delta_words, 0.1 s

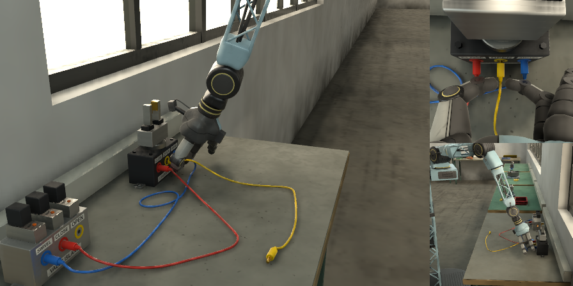R -88 472 1143, -41 89 21, 40 -4 92, 13, tips 0 -19 157, 30 124 157, 0 17 160, -30 124 157. Camera 514, 0 34 94, 100 0 0

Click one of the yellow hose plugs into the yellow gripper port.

R down 1 tipaway 0 close 8t500505501i500500500m500495500r500500501
